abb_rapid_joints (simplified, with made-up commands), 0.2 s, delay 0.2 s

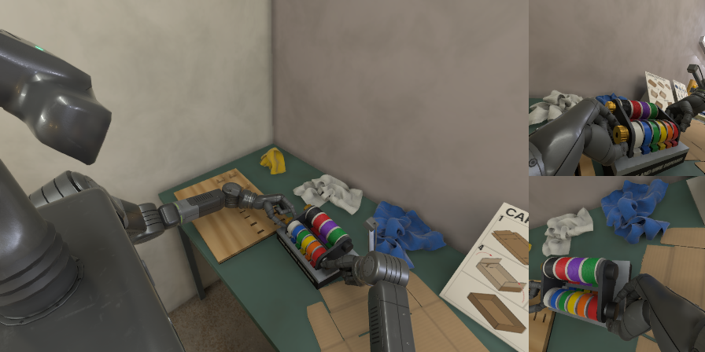R joints 39 16 -45 82 54 -68 75, 489 32 77, -31 76 -56, 79 -12 -60, 15, tips 14 25 125, 15 66 124, 6 43 65, -10 41 58, -21 41 53. L joints 19 34 -16 66 125 -53 -43, 514 229 77, 6 -88 -46, -92 13 -38, 15, tips 15 -25 124, 15 -66 126, 7 -44 64, -10 -41 57, -22 -41 52. Torso joints 379. Base. Camera 71 -235 741, 48 64 -60, 79 -61 -3
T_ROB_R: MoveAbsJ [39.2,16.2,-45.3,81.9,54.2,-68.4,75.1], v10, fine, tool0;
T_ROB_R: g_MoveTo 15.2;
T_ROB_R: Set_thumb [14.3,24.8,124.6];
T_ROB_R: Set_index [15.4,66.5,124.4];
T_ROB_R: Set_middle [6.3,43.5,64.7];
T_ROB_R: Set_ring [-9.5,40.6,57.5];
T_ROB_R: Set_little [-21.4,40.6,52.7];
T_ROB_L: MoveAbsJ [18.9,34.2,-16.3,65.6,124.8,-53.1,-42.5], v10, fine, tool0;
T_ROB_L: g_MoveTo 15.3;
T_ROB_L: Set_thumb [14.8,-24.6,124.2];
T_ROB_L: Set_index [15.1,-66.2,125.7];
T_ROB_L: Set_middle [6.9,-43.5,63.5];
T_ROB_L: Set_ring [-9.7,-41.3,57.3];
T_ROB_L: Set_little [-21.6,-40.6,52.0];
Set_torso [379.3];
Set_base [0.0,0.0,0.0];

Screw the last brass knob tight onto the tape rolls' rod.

T_ROB_R: MoveAbsJ [43.1,12.8,-43.5,71.1,63.4,-76.0,73.5], v300, fine, tool0;
T_ROB_R: g_MoveTo 0.8;
T_ROB_R: Set_thumb [16.9,43.3,120.2];
T_ROB_R: Set_index [16.9,54.2,120.9];
T_ROB_R: Set_middle [6.3,44.5,63.1];
T_ROB_R: Set_ring [-10.5,41.5,56.9];
T_ROB_R: Set_little [-21.4,41.5,51.0];
T_ROB_L: MoveAbsJ [17.2,28.5,-8.8,60.8,129.3,-59.7,-60.2], v150, fine, tool0;
T_ROB_L: g_MoveTo 0.8;
T_ROB_L: Set_thumb [17.0,-42.6,119.4];
T_ROB_L: Set_index [17.9,-48.3,120.3];
T_ROB_L: Set_middle [6.9,-44.6,62.9];
T_ROB_L: Set_ring [-10.7,-43.0,55.7];
T_ROB_L: Set_little [-21.3,-40.6,51.8];
